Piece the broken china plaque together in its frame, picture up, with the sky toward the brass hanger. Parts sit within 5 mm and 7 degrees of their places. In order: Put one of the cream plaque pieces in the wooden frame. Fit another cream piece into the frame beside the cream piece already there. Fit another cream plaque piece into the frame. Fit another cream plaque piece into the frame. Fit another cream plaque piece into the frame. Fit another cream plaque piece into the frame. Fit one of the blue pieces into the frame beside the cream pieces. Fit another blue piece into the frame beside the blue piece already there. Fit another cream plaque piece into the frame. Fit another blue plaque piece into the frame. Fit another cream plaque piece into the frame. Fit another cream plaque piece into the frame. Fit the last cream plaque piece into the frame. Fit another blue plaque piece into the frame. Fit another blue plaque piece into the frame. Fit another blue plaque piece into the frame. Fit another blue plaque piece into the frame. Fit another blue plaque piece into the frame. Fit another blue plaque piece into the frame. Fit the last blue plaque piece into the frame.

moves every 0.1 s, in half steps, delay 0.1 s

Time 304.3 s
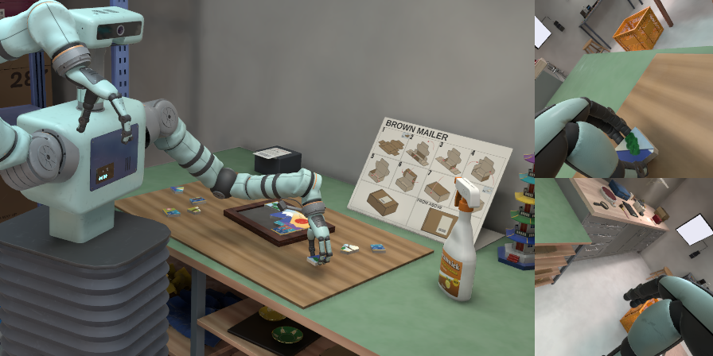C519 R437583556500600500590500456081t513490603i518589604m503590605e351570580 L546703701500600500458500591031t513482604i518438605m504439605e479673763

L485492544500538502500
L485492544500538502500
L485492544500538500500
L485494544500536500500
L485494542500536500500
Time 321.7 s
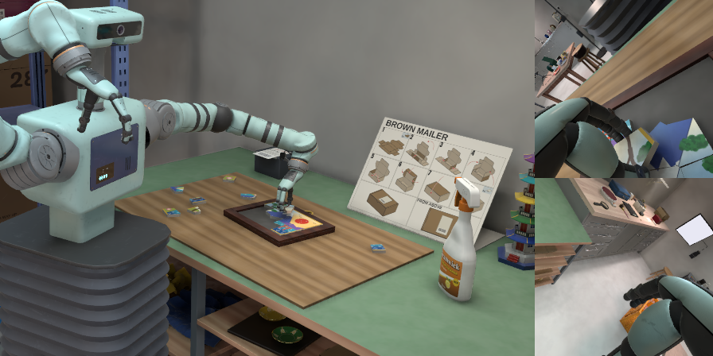C519 R437583556500600500590500456081t513490603i518589604m503590605e351570580 L524700786504600505553494584036t512486605i517440605m503436606e469633799

L457498540509536494500
L455500539509536494500
L455502539507536495500
L459502538505532495500
L464504533503528497500
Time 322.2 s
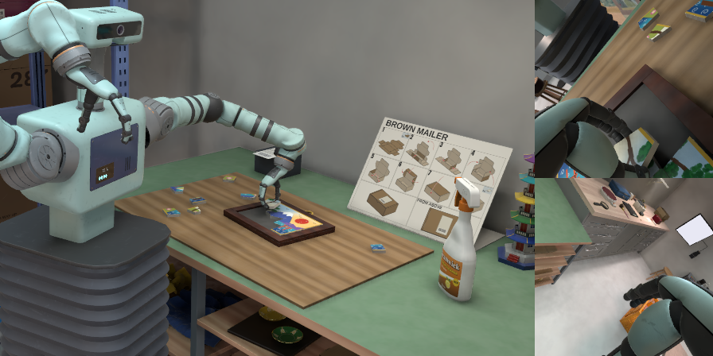C519 R437583556500600500590500456081t513490603i518589604m503590605e351570580 L513701797512599509578485561036t512486605i517440605m503436606e462627804

L475506523502522498500
L483506515502514500500
L491504506
hold
hold
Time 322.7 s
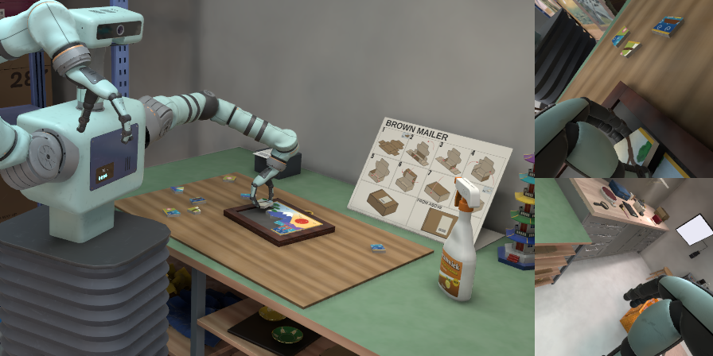C519 R437583556500600500590500456081t513490603i518589604m503590605e351570580 L510703801514599509584484551036t512486605i517440605m503436606e459627805

hold
hold
hold
L498496498
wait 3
L498504500498506498500
L498510500497510495500
L500510500
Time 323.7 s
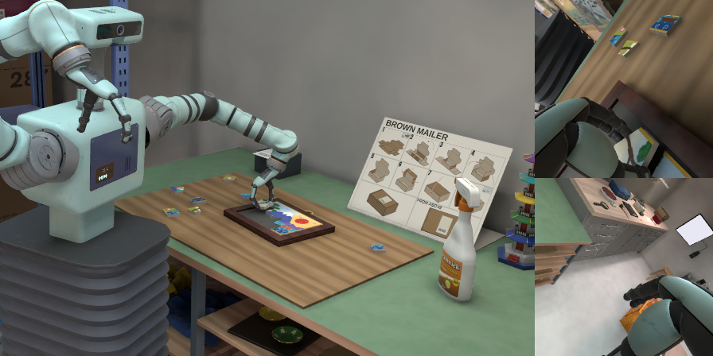C519 R437583556500600500590500456081t513490603i518589604m503590605e351570580 L510705801515599507586483549036t512486605i517440605m503436606e459628805

L500508500
L500506500
L500502500
hold
L500498498t501491498i500504499m500505498
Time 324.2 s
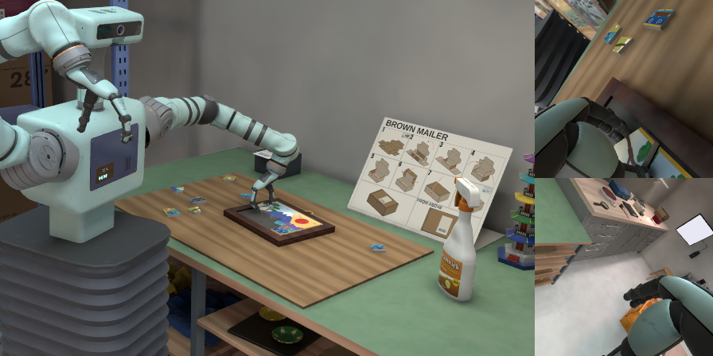C519 R437583556500600500590500456081t513490603i518589604m503590605e351570580 L510707801516599507586483548036t512486605i517440605m503436606e459630804

Lt500497500i500501500m500502500
Lt500501500i500499500m500499500
Lt500501500i500499500m500498500
Lt500501500i500498500m500498500
Lt500502500i500497500m500498500
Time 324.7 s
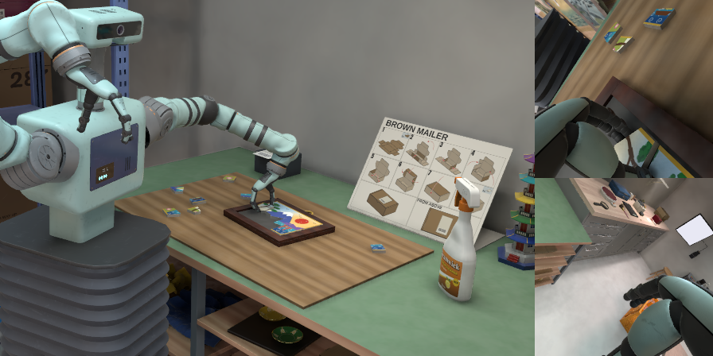C519 R437583556500600500590500456081t513490603i518589604m503590605e351570580 L510707801516599507586483548040t512488605i518438605m503434606e459631804

Lt500503500i500495500m500497500
Lt500501500
Li500497500m500499500
Lm500500499
Li500499500
L502496502t501499500
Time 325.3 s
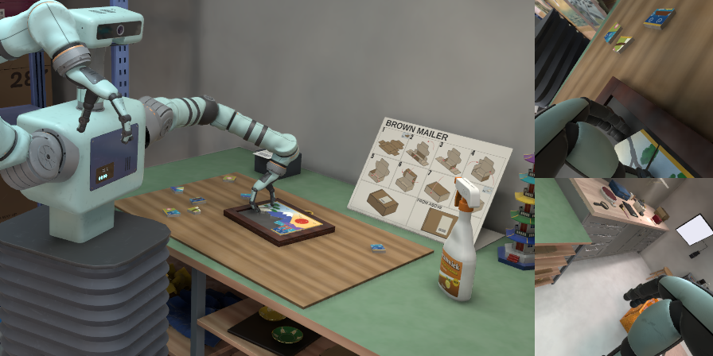C519 R437583556500600500590500456081t513490603i518589604m503590605e351570580 L510707801516599507586483548045t512490605i518433605m503432605e459631804

L505494503
L503496503
hold
L500496500
hold
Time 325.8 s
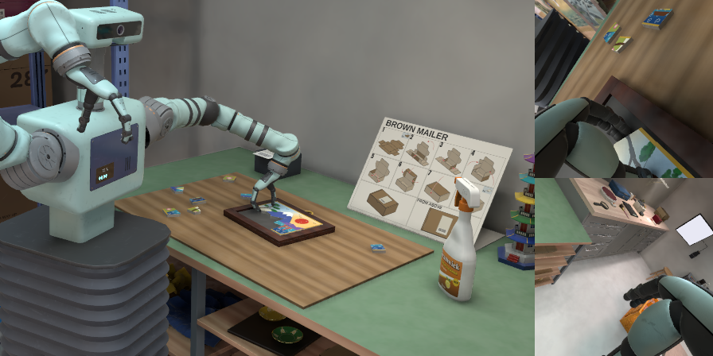C519 R437583556500600500590500456081t513490603i518589604m503590605e351570580 L511707801516599507586483548045t513489605i518433605m503432605e460631804

hold
Lm500501500
L498496500
L496490499
L495484497
L494478499
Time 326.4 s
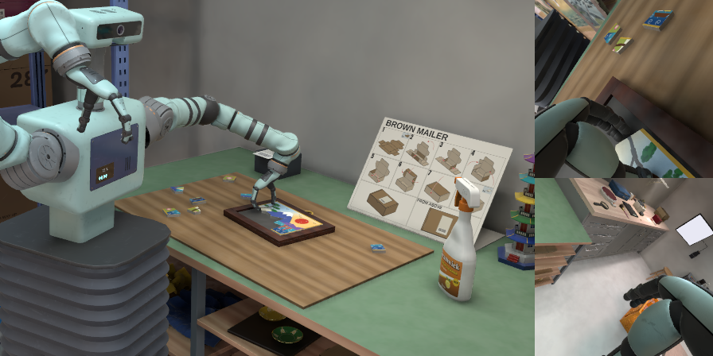C519 R437583556500600500590500456081t513490603i518589604m503590605e351570580 L511705801516598507586483548044t513489605i518433605m503433605e460631804

L492474507500498500500t500503500i500497500m500497500
L483476521500492502500t500505500i500494500m500494500
L472480537498484502500
L458484554497476505500
L445488564496470509500
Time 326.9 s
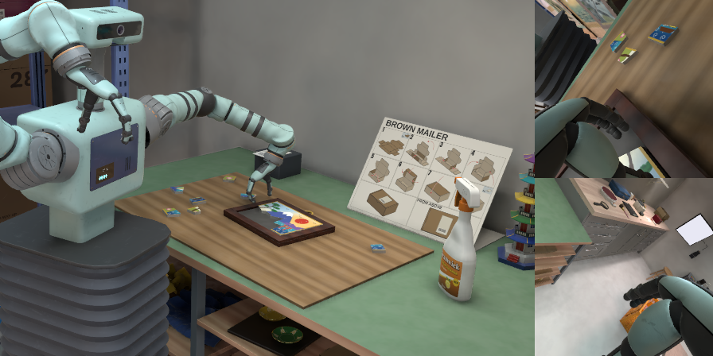C519 R437583556500600500590500456081t513490603i518589604m503590605e351570580 L505700809513599507580485558054t513494605i518427605m503427605e455624806

L441490565491468512500
L437492564489468512500e471524510
L434496562491466512500e460538508
L428498560494466511500e461534508
L421500555497464505500e450526512
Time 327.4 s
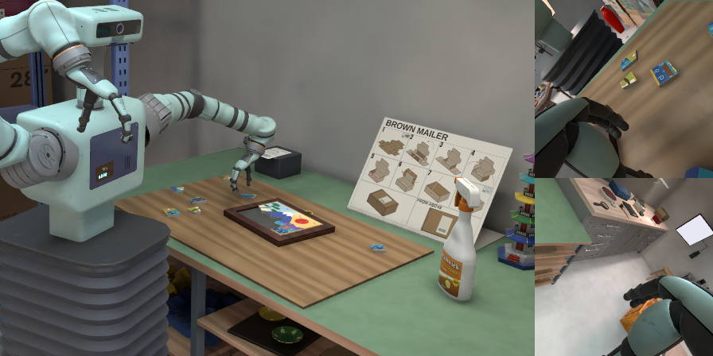C519 R437583556500600500590499456081t513490603i518589604m503590605e350569580 L487699827501600501558499581055t513494605i518427605m503427605e446629809

L418500550498464502500e439522509
L415498545500464502500e435526507
L412502539502462502500e428524501
L409504534502462500500e428520501
L408504529500464500500e433514498
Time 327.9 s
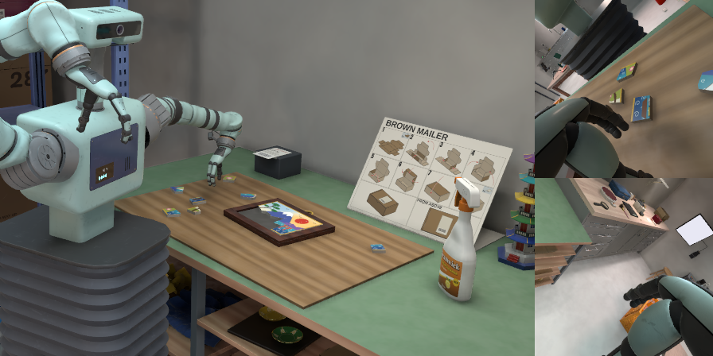C519 R437583556500600500590499456081t513490603i518589604m503590605e351569580 L463700840500600500525500597055t513494605i518427605m503427605e427635810

L407506523500464500500e430520491
L406506519500464500500e431524487
L414508512500468502500e440520483
L425510507502474502500
L446510503502480500500
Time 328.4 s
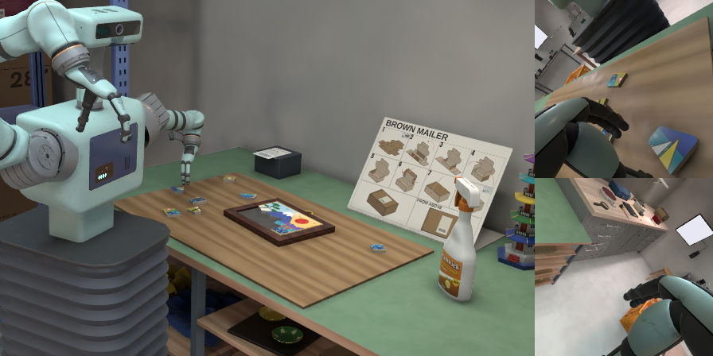C519 R437583556500600500590499456081t513490603i518589604m503590605e350569580 L439703845500600500494500600055t513494605i518427605m503427605e410640807

L467510501500488500500
L488506499
L500500498
hold
hold
